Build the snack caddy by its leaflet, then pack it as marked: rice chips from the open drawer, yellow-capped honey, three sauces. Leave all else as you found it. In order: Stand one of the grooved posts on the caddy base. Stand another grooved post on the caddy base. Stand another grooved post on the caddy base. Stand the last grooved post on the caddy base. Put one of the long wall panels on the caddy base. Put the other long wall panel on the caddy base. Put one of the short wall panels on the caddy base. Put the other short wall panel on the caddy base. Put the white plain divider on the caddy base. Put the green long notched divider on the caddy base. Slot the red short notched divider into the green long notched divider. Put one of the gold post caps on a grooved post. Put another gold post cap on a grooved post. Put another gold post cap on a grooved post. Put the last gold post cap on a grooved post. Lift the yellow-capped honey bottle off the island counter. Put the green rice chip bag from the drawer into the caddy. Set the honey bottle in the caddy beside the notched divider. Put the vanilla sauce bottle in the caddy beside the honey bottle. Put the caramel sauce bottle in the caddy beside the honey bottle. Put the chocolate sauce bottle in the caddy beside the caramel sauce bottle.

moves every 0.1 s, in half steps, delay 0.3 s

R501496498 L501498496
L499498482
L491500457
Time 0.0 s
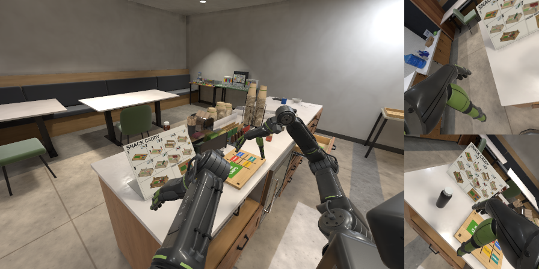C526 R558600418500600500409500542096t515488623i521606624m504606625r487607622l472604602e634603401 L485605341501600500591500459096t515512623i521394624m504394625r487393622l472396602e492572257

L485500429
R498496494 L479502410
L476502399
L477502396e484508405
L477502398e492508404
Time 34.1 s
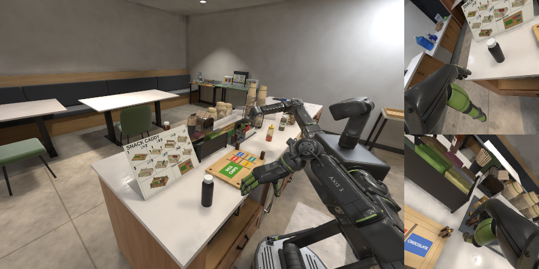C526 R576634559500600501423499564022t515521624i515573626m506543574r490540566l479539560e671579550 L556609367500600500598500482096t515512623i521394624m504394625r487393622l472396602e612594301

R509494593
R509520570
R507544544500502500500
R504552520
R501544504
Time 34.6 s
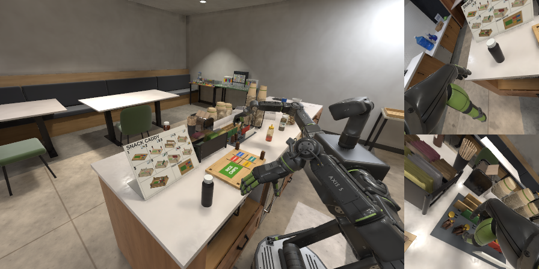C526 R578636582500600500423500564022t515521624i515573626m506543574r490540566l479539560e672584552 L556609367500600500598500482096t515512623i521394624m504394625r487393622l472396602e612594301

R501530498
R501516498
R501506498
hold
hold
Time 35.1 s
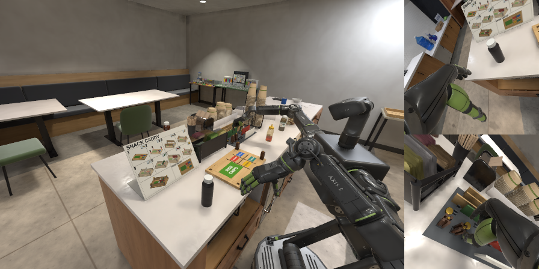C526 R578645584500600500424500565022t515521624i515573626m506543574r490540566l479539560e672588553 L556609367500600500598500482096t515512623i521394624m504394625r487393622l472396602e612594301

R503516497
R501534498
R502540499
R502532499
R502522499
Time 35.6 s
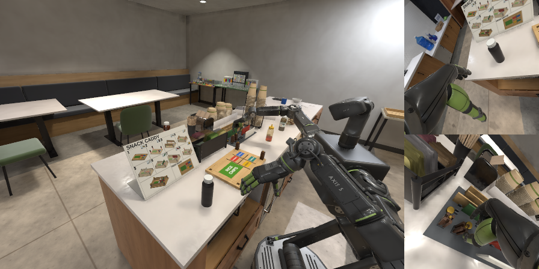C526 R578651584500600500424500565022t515521624i515573626m506543574r490540566l479539560e671589553 L556609367500600500598500482096t515512623i521394624m504394625r487393622l472396602e612594301

R502512499
hold
hold
hold
Rt500505500i500495500
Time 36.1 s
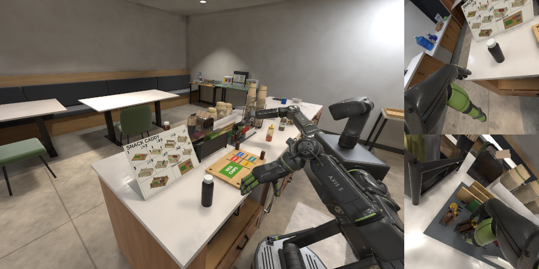C526 R578655584500600500424500565022t515521624i515573626m506543574r490540566l479539560e670590553 L556609367500600500598500482096t515512623i521394624m504394625r487393622l472396602e612594301

hold
Ri500495500
Rt500504500i500494500
Rt500504500i500494500
Rt500504500i500494500
Rt499504500i500494500
R501498498t500502499i500497499
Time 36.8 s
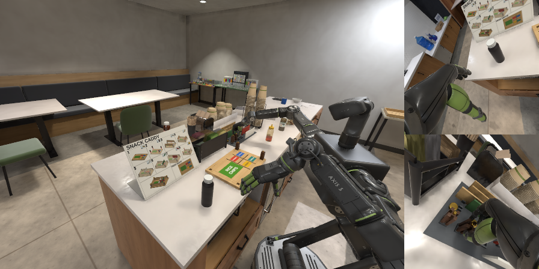C526 R578655584500600500424500565012t516528624i516565626m506543574r490540566l479539560e670590553 L556609367500600500598500482096t515512623i521394624m504394625r487393622l472396602e612594301

Rt500506498i501493498m500500498r500500498l500500499
Rt501509497i501492497m500500497r500500497l501500497
Rt501510498i501491498
Rm500500497r500500497
Rm500500497r500500497l501500498
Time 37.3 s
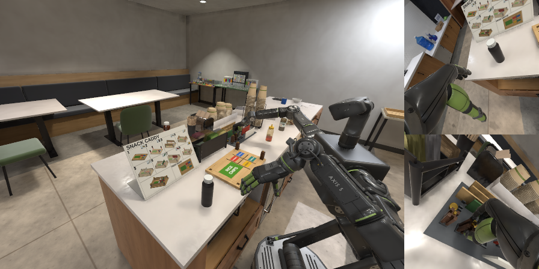C526 R578656584500600500424500565009t515529624i516562626m506544573r490540565l479539559e670590553 L556609367500600500598500482096t515512623i521394624m504394625r487393622l472396602e612594301

Rm500500497l500500498
Rm500500497r500500497l500500498
Rm500500497r500500497l500500498
R504496499
R504492499m500500497r500501497l500501498
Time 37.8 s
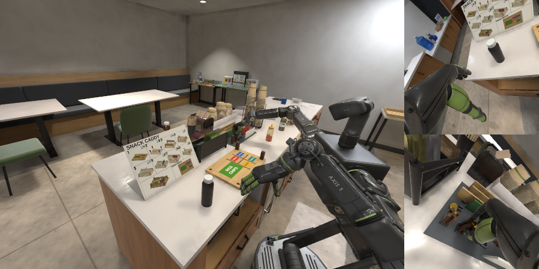C526 R578655584500600500424500565009t515529624i515562626m506544568r490540561l479540555e670590553 L556609367500600500598500482096t515512623i521394624m504394625r487393622l472396602e612594301

R501474498
R501448498
R503422495m500501498r499501499l500501499
R502402493501498502500
R499398477500492500500i502490497m500501498r499501499l500501499
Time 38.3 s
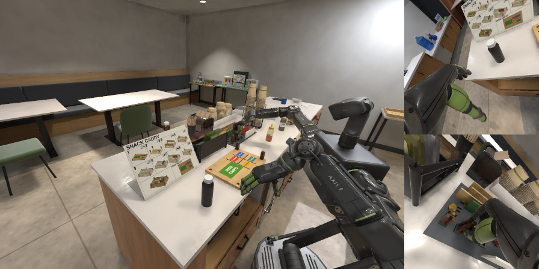C526 R578648584500600500424500565009t515529624i515562626m506544565r491541557l479541552e671589553 L556609367500600500598500482096t515512623i521394624m504394625r487393622l472396602e612594301

R496408447500484500500r500501499
R491426421502476499500
R488444405499470498500t501510497r500501499
R488454397499466498500t501512497i501489497
R489456395500466500500i501489496
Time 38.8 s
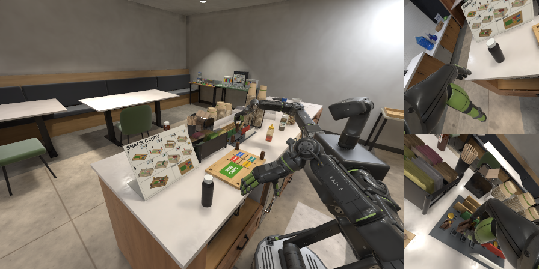C526 R577625572500600501415499553010t515529624i516562626m507545562r490542556l478542551e674582551 L556609367500600500598500482096t515512623i521394624m504394625r487393622l472396602e612594301

R489462395500466500500
R486472391498466501500
R485484390498466499500
R485492390498464499500
R485496390498464501500
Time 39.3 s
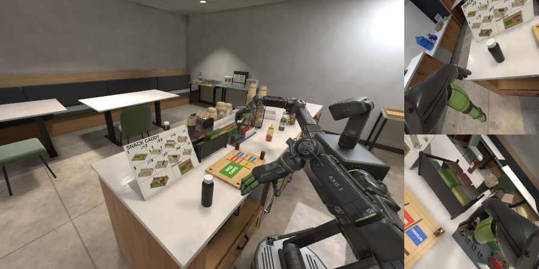C526 R573616543500600500403500524009t515530624i515562625m507545562r490543556l478542551e672575549 L556609367500600500598500482096t515512623i521394624m504394625r487393622l472396602e612594302

R487500389498464501500
R487500389500464500500
R485498390500464500500
R485498390498466501500
R485498390498466501500
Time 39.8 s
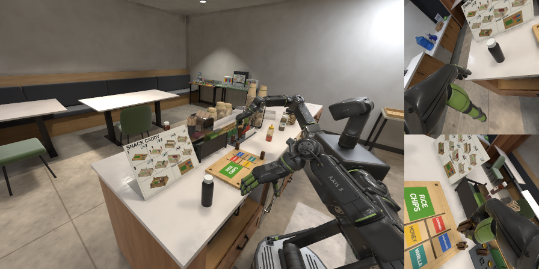C526 R569616516501600501400501493009t515530624i515562625m507545562r490543556l478542551e664567544 L556609367500600500598500482096t515512623i521394624m504394625r487393622l472396602e612594302

R485500390498464501500
R485502390498464501500
R486510391498464501500
R485524394498466501500
R486536398498468501500e427508468
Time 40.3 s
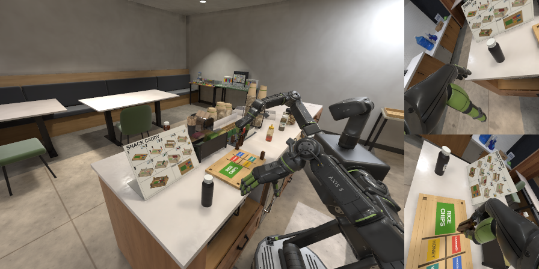C526 R564616485501600501408502461009t515530624i515562625m507545562r490543556l478542551e650560536 L556609367500600500598500482096t515512623i521394624m504394625r487393622l472396602e612594302

R486544400498468501500e421528474
R487544410496470501500e425532473
R489542422498474501500e434534474
R491538428498476501500e428572489
R495546441499480502500t501510497i501491497e428608505
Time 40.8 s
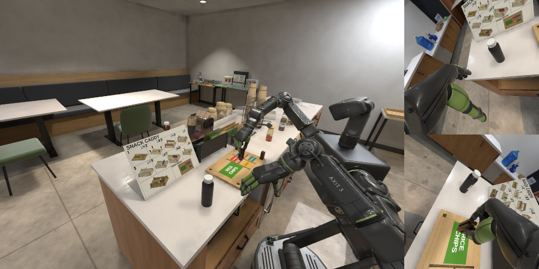C526 R560627455502600500426502433009t515530624i515562625m507545562r490543556l478542551e630563527 L556609367500600500598500482096t515512623i521394624m504394625r487393622l472396602e612594301

R498538471499490502500t501509498i501492498e457584509
Rt501508498i501493498e487532504
R503500503498500501500t501505499i501495499m500500501r500500501
Rm500499503r500499502l501499501
Rr500499503l501499502
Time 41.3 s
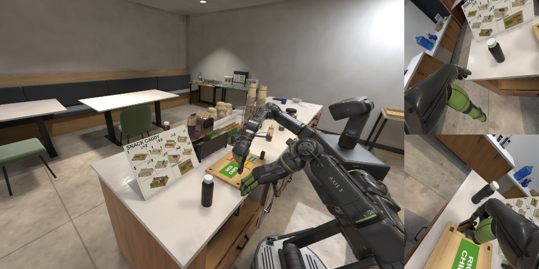C526 R558635445501600500434501425009t515530624i515563625m507545562r490543556l478542551e616580526 L556609367500600500598500482096t515512623i521394624m504394625r487393622l472396602e612594301

Rm500499503
R502498501
hold
R504498505 B500500502
R505498509 B500500504
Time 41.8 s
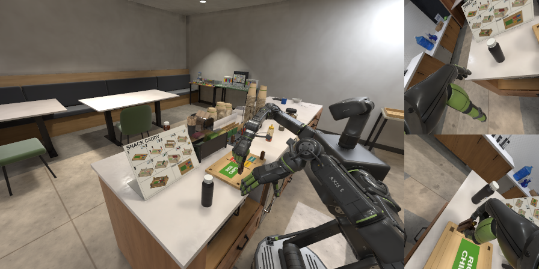C526 R559635445501600500434501425009t516529624i516563626m507544566r490542559l479541553e616580526 L556609367500600500598500482096t515512623i521394624m504394625r487393622l472396602e612594301

R506498513500502500500 B500500507
R505498517500504500500 B500500509
R506498519500506500500 B500500511
R507496523500506500500 B500500514
R508496525500506500500 B500500516
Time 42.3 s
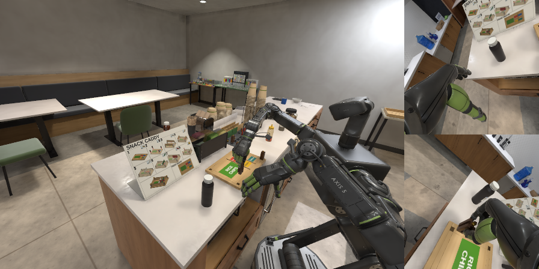C526 R559635445501600500435501424009t516529624i516563626m507544566r490542559l479541553e616580527 L557609365500600500599500484096t515512623i521394624m504394625r487393622l472396602e614594300

R509498529500508500500 B500500517
R509498531500508500500 B500500518
R510498534500508500500 B500500520
R510498534500508500500 B500500522
R511498536500508500500 B500500523
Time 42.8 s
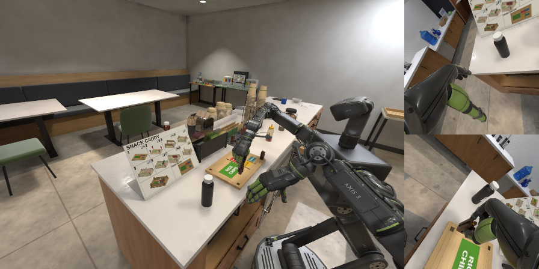C526 R559635445501600500434501425009t516529624i516563626m507544566r490542559l479541553e614580528 L561609358500600500599500490096t515512623i521394624m504394625r487393622l472396602e621594297

R511498536500508500500 B500500523
R509498537500510500500 B500500523
R511498536500510500500 B500500523
R511498536500508500500e525508526 B500500523
R511498536500508500500e523514527 B500500523
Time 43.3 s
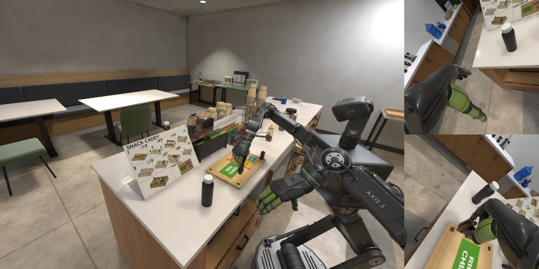C526 R559635445501600500434500424009t516529624i516563626m507544566r490542559l479541553e611580529 L567609348500600500600500500096t515512623i521394624m504394625r487393622l472396602e632594293

R509498537500508500500 B500500522
R510498534500508500500 B500500521
R509498531500508500500 B500500520
R509498529500508500500 B500500519
R508498527502506499500 B500500517
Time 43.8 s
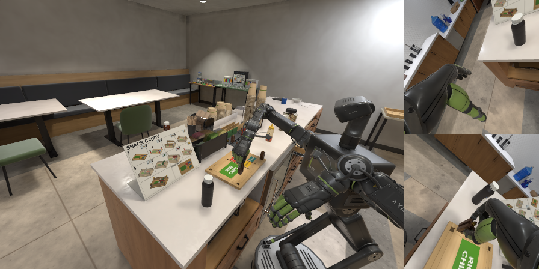C526 R559635445501600499435500424009t516529624i516563626m507544566r490542559l479541553e609583531 L573609340500600500600500507096t515512623i521394624m504394625r487393622l472396602e643594290

R508498525502506499500 B500500515
R506498521500506500500 B500500513
R505498517 B500500510
R504498513500502500500 B500500508
R503498510500502500500 B500500506
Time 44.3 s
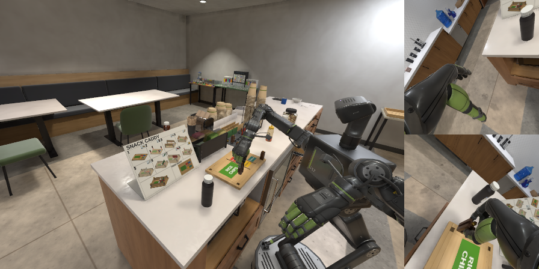C526 R559635444501600500435501424009t516529624i516563626m507544566r490542559l479541553e607584532 L579609333500600500599500514096t515512623i521394624m504394625r487393622l472396602e651594288

R502498508 B500500504
R503498503
hold
hold
R502502499
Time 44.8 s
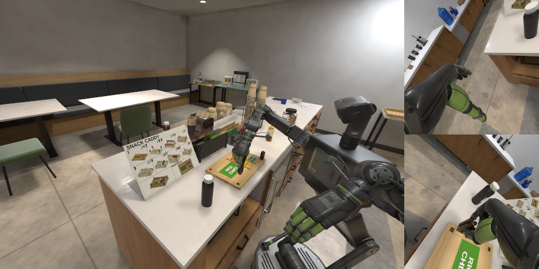C526 R559635444501600500435501424009t516529624i516563626m507544566r490542559l479541553e606585532 L580609332500600500599500515096t515512623i521394624m504394625r487393622l472396602e654594288

R500520494501498502500e494496494
R498538488501496502500e490490486
R500542492e492488488
R501540498e495490491
R502528501e496494495
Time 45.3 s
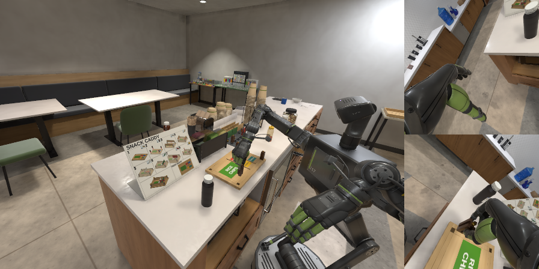C526 R558641443501600500437501423009t516529624i516563626m507544566r490542559l479541553e605584531 L580609332500600500599500515096t515512623i521394624m504394625r487393622l472396602e654594288

R502516501e496494493
R502506501e499494496
hold
hold
hold
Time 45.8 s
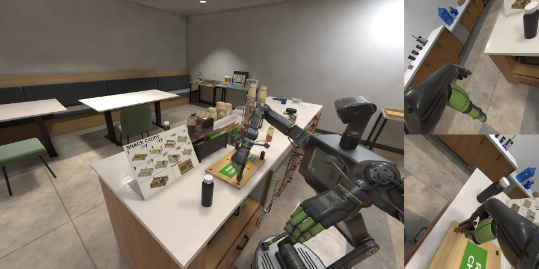C526 R558647443501600500437501423009t516529624i516563626m507544566r490542559l479541553e604582529 L580609332500600500599500515096t515512623i521394624m504394625r487393622l472396602e654594288

hold
R501498502
R501500502
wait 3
R503508503499500504500
R505516503498498507500e502498501
R506516500e501492498
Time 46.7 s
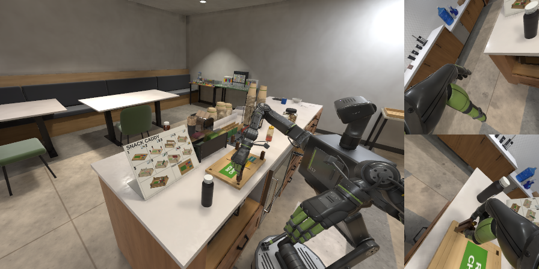C526 R558647443500600500437500423009t516529624i516563626m507544566r490542559l479541553e604582529 L580609332500600500599500515096t515512623i521394624m504394625r487393622l472396602e654594288

R504510499e498490494
R502506501e498492492
R501504502501500502500e500486494
R502506501e498490492
R502508501e496494493
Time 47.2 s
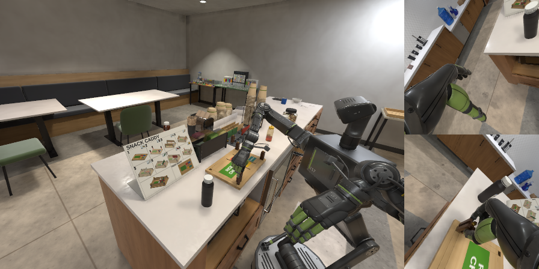C526 R559651443498600499437498422009t516529624i516563626m507544566r490542559l479541553e604580529 L580609332500600500599500515096t515512623i521394624m504394625r487393622l472396602e654594288

R502510501e496498495
R502512501
R502510501
R502508501e496494493
hold
